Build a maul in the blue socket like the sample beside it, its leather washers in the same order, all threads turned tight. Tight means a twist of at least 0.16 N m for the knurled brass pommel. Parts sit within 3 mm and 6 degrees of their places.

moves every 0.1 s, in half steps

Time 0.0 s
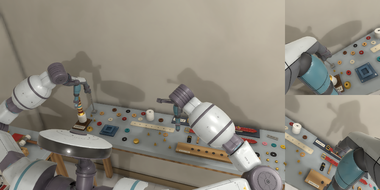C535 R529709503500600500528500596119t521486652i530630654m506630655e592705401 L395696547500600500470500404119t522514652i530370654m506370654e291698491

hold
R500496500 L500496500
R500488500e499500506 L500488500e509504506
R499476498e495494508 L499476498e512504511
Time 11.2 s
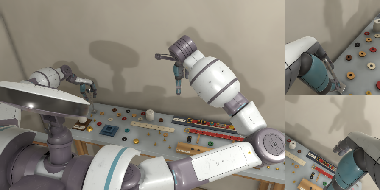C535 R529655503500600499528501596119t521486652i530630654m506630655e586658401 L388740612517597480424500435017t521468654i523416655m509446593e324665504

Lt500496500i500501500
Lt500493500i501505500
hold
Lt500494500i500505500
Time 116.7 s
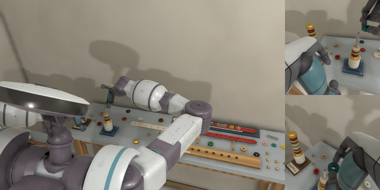C535 R427722559458591498495500600013t525533633i526580635m509554584e541670460 L395733531541591509521500402029t524476633i525408635m509446593e274650465

R475502502503500501500
R469504501
R477506501504500500500
R486508500
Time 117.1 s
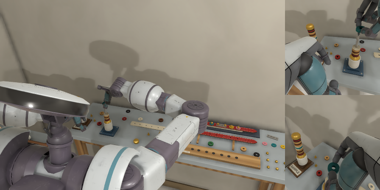C535 R422722559458591500495498600013t525533633i526580635m509554584e538672462 L395733531541591509521500402029t524476633i525408635m509446593e274650465

R493510500
R498514501
R500520500
R500526500e498506501
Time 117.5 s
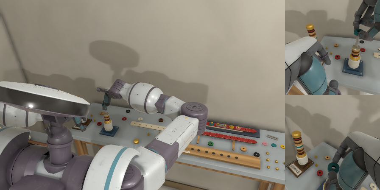C535 R421725559458591500495497600013t525533633i526580635m509554584e538674462 L395733531541591509521500402029t524476633i525408635m509446593e274650465

R500532500
R500546500
R500562500
R501560502
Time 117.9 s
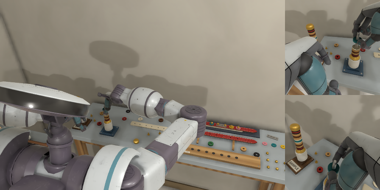C535 R421735559458591500495497600013t525533633i526580635m509554584e537678461 L395733531541591509521500402029t524476633i525408635m509446593e274650465

R501544502e494520499
R500524500
hold
hold
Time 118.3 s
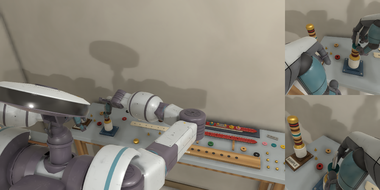C535 R421741559458591500495497600013t525534633i526580635m509554584e536681461 L395733531541591509521500402029t524476633i525408635m509446593e274650465

hold
hold
hold
R501500502i500498500
R506500501t499500500i500499500
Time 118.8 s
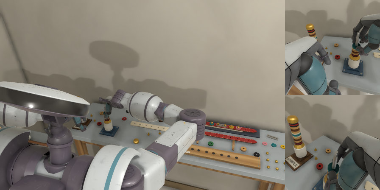C535 R421741559458591500495497600013t525534633i526580636m509554584e536681461 L395733531541591509521500402029t524476633i525408635m509446593e274650465

R523496502t500499500i500501500
R543492501
R568490494500504500500t500499500i500501500
R586494485498510501500t500498500i500501500e557490459
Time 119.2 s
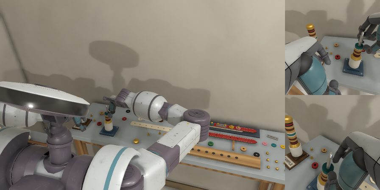C535 R429739559458591501496497600015t525532633i526581636m509554584e542680457 L395733531541591509521500402029t524476633i525408635m509446593e274650465

R598504475498516501500t500495500i499507499m500500504e564494447
R603510467500520500500t500491501i499510499m500500506e565502439 L504500500
R603514464500520500500t499493502i499509500m500500507e564508433 L520500501500496500500
R604514466500520500500t499496500i499505500e561508432 L541502505500492500500
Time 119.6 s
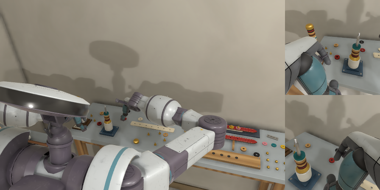C535 R450741554458591506509497600028t525524634i525590635m509554590e556681445 L397733531541591510522500403029t524476633i525408635m509446593e275650467

R604514466497522499500t500500499m500500503e557506433 L570500509500486500500
R604518466497522499500e551506431 L592502510498484501500
R604516466500520500500e550502430 L605500511500482500500
R604516466500520500500e547500429 L609500513501480502500e630492602
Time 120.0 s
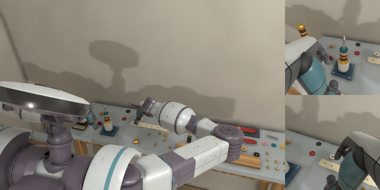C535 R473744547460591513525498597029t524524633i524592635m509554592e567682430 L414732534541590514533500406029t524476633i525408635m509446593e293648486

R603516464498522501500e543500430 L609504511501478502500e639498594
R603510467500522500500e538496430 L609500518501478502500e640500581
R603514464499520498500e537496431 L604512526501478502500e637510569
R603516464497520499500e535498432 L599522539500478500500e631518556
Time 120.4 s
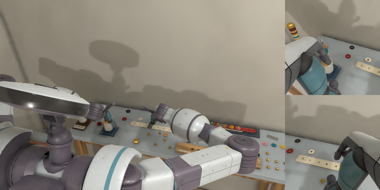C535 R495747540462591519540498592029t524524633i524592635m509554592e576681415 L437734538537591520547500412029t524476633i525408635m509446593e322649504

R602514466498522501500e530496433 L585532555500478500500e618524543
R602514466500522500500e526492433 L574538567501478502500e609528532
R602514466500522500500e524492434 L560546575501478502500e596534524
R602514466500522500500e522490438 L554550580502480499500e586538516
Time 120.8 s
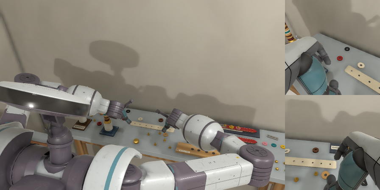C535 R517750533465591524554499584029t524524633i524592635m509554592e582680401 L453742552533591525561500421029t524476633i525408635m509446593e345655511

R602514466499520498500 L548554581502480499500e581540512
R603512467499520498500 L547552584503480501500e584540508
R604514466498522501500 L547554584503480501500e588544503
R604514466500522500500 L548552581503480501500e587544499
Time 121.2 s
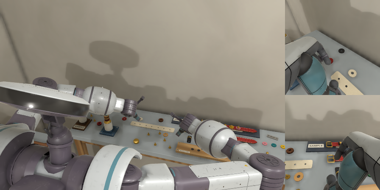C535 R539753527469591528566499575029t524524633i524592635m509554592e586678389 L463753569529591530572500431029t524476633i525408635m509446593e363663514

R602512466500522500500 L540554569502482499500e581544496
R600518464500522500500 L529558553502486499500e568546492
R602512466500522500500 L518550536503490501500e550538492
R602512466500520500500 L510542522503494501500e533530493
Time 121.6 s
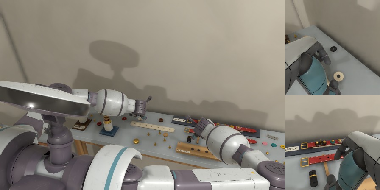C535 R561755520474590533577499563029t524524633i524592635m509554592e589675378 L471764581526591533579500439029t524476633i525408635m509446593e379672512

R600516464500520500500 L501530509
R603512467500522500500
R603512467500522500500
R602514466500522500500 L497502499
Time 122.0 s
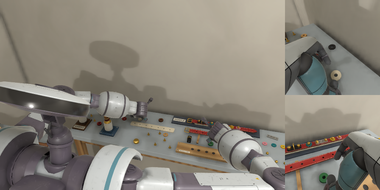C535 R583758513479590537586500551029t524524633i524592635m509554592e590674371 L471768582525591534580500440029t524476633i525408635m509446593e381675512

R602516466500522500500e501490480
R603514467499522498500e502488484
R603512467499522498500
R598518468500522500500
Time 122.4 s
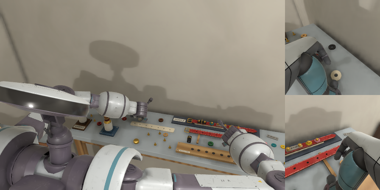C535 R605762506485591539593500537029t524524633i524592635m509554592e590672366 L471768582525591534580500440029t524476633i525408635m509446593e381675512

R588522474500520500500
R570534479500518500500
R541542493499514498500
R517540504499508498500
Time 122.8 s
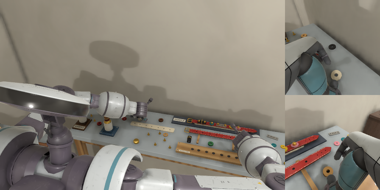C535 R621768502489591541597500524029t524524633i524592635m509554592e590675367 L471768582525591534580500440029t524476633i525408635m509446593e380675512

R502524506
hold
hold
R499500498
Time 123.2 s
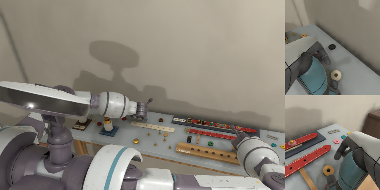C535 R621771503490591541597500523029t524524633i524592635m509554592e589676369 L471768582525591534580500440029t524476633i525408635m509446593e380675512

L501502502t500499500i500501500
L508514512t500495500i500505500
L515526519
L513530516t500495500i501505500
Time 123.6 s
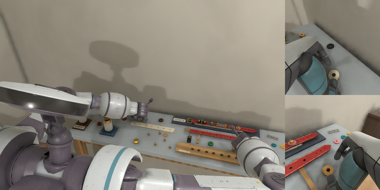C535 R621771503490591541597500523029t524524633i524592635m509554592e589676369 L472770584525591533580500440023t524473633i525412635m509446593e383677511

L508522509t500497500i501505500
L502510503t500497500
Li500504501
Lt500498500i500504501
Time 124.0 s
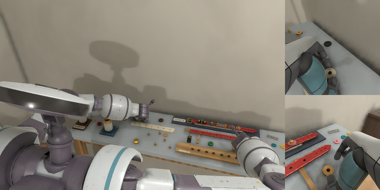C535 R621771503490591541597500523029t524524633i524592635m509554592e589676369 L473773586525591534580500440017t524469633i526417635m509446593e385679510

Lt499497500i500505500
Lt500497500i501506500
Lt500496500i501505500
Lt500500499i500501499
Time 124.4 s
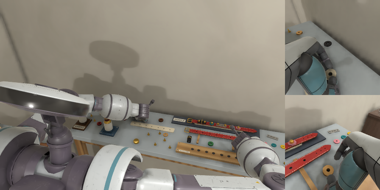C535 R621771503490591541597500523029t524524633i524592635m509554592e589676369 L473773585525591534580500440013t524467634i526421636m509446593e385679510

L500498500t500498498i500503498m500500498
L500480500t501496498i501505497m500501496
L497456499500502500500t501495498e484468508
L486432497500506500500t500495498m500500496e464450514
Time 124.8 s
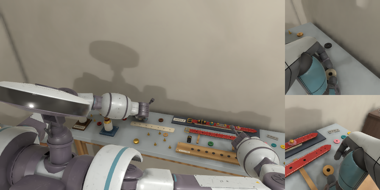C535 R621771503490591541597500523029t524524633i524592635m509554592e589676369 L473769585526591534580500439012t525467634i526421636m509447590e383676511

L475420490500512500500m500500496e440442515
L458416482499516498500m500500496e416438514
L443416477499520498500m500500496e398436508
L435420473498522501500e390438502
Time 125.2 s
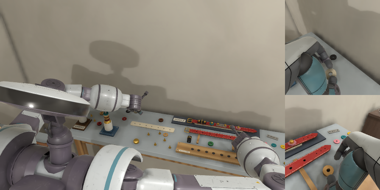C535 R621771503490591541597500523029t524524633i524592635m509554592e589676369 L465752582529590531573500431012t525466634i526421636m509446585e367663514

L435422473498524501500m500500496e388442496
L435422473497524499500e391444489
L435420473497524499500e391446482
L435418473499524498500m500499498e394446476
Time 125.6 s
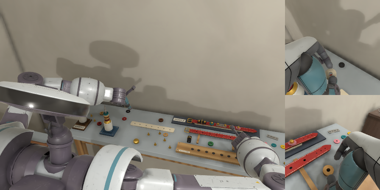C535 R621771503490591541597500523029t524524633i524592635m509554592e589676369 L452735576534591526560500420012t524466634i526421636m509446581e344651511

L434422471499524498500e395452470
L434422471498524501500e396456465
Re502494503 L431426471498524501500m500499499e395464456
L425442468497526499500e388474448
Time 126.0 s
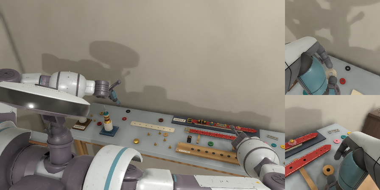C535 R621771503490591541597500523029t524524633i524592635m509554592e589676369 L438719569537591520545501411013t524466634i526421636m509445579e322642504

L418462465499526498500e386486440
L418492465499526498500e394502440
L426508469499522498500
L442522476497518499500
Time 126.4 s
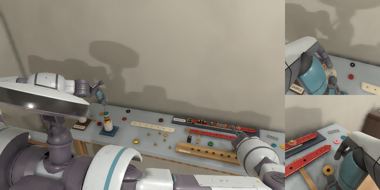C535 R621771503490591541597500523029t524524633i524592635m509554592e589676369 L421715561541590513529500404013t524466634i526421636m509445579e300642491

L460522483498512501500
L480514491500506500500
L494506499500502500500
hold
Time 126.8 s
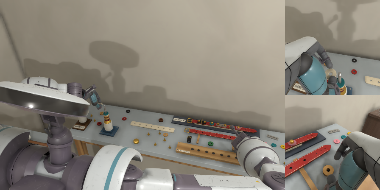C535 R621771503490591541597500523029t524524633i524592635m509554592e589676369 L416718559541591510523500403013t524466634i526421636m509445579e294644486

hold
L512500504497500499500
L524502508
L530504509497500499500
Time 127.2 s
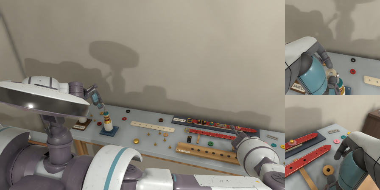C535 R621771503490591541597500523029t524524633i524592635m509554592e589676369 L418718559542591509523499403013t524466634i526421636m509445579e296644488

L524508508e522494516
L515508505
L506508501
L502512499
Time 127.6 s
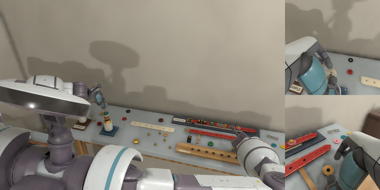C535 R621771503490591541597500523029t524524633i524592635m509554592e589676369 L422720561542591508523498403013t524466634i526421636m509445579e300643491

L500518500
L500526500
L500534500
L500544500
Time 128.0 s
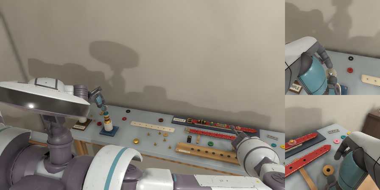C535 R621771503490591541597500523029t524524633i524592635m509554592e589676369 L422725561542591508523498403013t524466634i526421636m509445579e301646492

L500550500e506518506
L499546498e509516506
L500534500e505512504
L500520500
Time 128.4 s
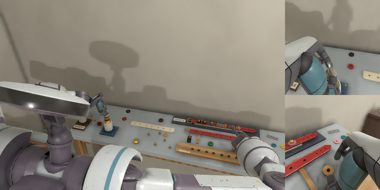C535 R621771503490591541597500523029t524524633i524592635m509554592e589676369 L422735561542591508523498403013t524466634i526421636m509445579e302650493

hold
hold
hold
R495514510t500503500i501496500 Lt500498499i500503499
R492526522501502502500t500504500i501495500 L497496499t500501500i500501500
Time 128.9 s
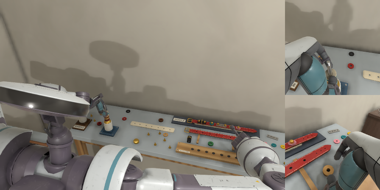C535 R621772504490591541597500523028t524525633i525591635m509554592e589676370 L422735561542591508523498403013t524466634i526421636m509445579e302650493

R493530519t500505500i501495500 L494480499i500499500
R499522510t499504500i500495500 L488458500
R498510504i500495500 L484430505t500501500i500498500m500500501e480468484
Rt500502500i501495500 L480416517t500504500i499494500m500501506e479460482
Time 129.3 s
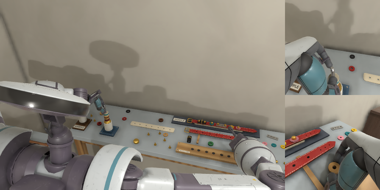C535 R620777507490590541597501522019t524530633i525584635m509554592e588679373 L420727561542590508523498403015t524467634i526420636m509445579e299647491

Rt500502500i501495500 L480424551t500507500i499491499m500500507e492464491
Rt500503500i501495500 L485442584t499509502i498489499m500500507e509472503
Rt500504500i500495500 L488454600501500502500t500506500m500500507e519480511
Rt500500499i500499499 L489460597503500501500t500502499m500500506e523484514
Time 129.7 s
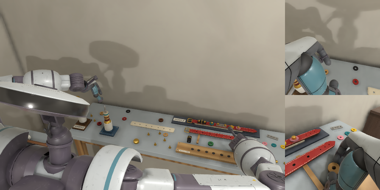C535 R619776506490590541597500522014t524532633i526580636m509554592e588679373 L416713575541591508523498403029t524476635i525408635m509445588e300640490

Rt500502499i500498498m500500497 L490468578i500499500m500500505e519486511
R500498500t500504499i501496498m500499496 L495476555503500501500
R500478500 L497486528
R496456500500498500500t500504499i501495499m500500496 L499496510
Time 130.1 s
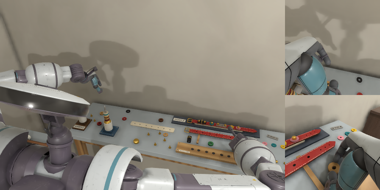C535 R619775506490591541597501522013t524533633i526580635m509553589e588679373 L414708588541591509522499403029t524476633i524407635m509445593e303638493

R475438506500494500500t500502499i500497499m500500496
R451436513500490500500t500501499m500500496
R423450521500486500500m500500497e504482495
R404466528500484500500i501496499m500501498e502490506
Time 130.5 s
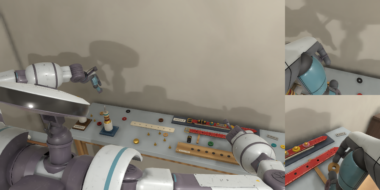C535 R610763509488590541596500529013t524534633i526580635m509554584e590674370 L414708588541591509523500403029t524476633i524407635m509445593e303638493

R395476532500482500500t500502499m500501498e500498514
R393478533500482500500i501495498m500501497e499502517
R394478530500484500500e498504523
R394476530498484501500t500500499i500497499m500500499e497504525
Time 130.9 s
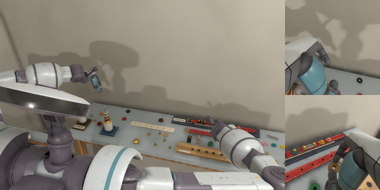C535 R587758515483591539592500540013t524534633i526580635m509555581e589675374 L414708588541591509523500403029t524476633i524407635m509445593e303639493

R394474530498482501500m500500501e497504528
R394478530500482500500m500500502e496506531
R395478532501484502500m500500502e496506534
R401478531501484502500
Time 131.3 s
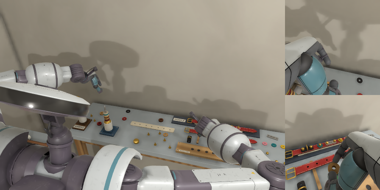C535 R564753521479591537586500551014t524533633i526580635m509555583e588676380 L414708588541591509523500403029t524476633i524407635m509445593e303639493

R437486517
R477494505498496501500
Rt500502500
Rt500501500
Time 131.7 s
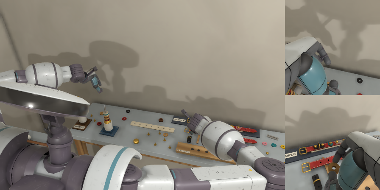C535 R556751523477591535584500555014t524533633i526580635m509555583e588677384 L414708588541591509523500403029t524476633i524407635m509445593e303638493

hold
hold
R457490514500492500500
R414480525500486500500
